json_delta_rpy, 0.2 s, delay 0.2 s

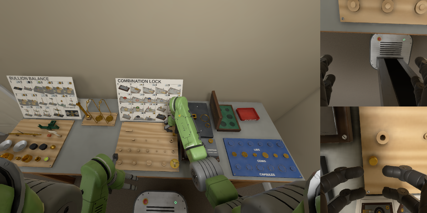R 503 -78 47, 0 0 -100, 1 100 0, 25, tips 18 -21 131, 18 20 130, -18 21 131, -18 -20 131. L 189 187 120, 0 0 -100, 0 -100 0, 126, tips 18 74 147, 18 -74 147, -18 -74 147, -18 74 147. Base. Camera 106 2 799, 61 1 -79, 2 -100 0

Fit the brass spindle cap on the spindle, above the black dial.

{"right": {"position": {"x": 1.5, "y": -0.7, "z": -6.5}}}
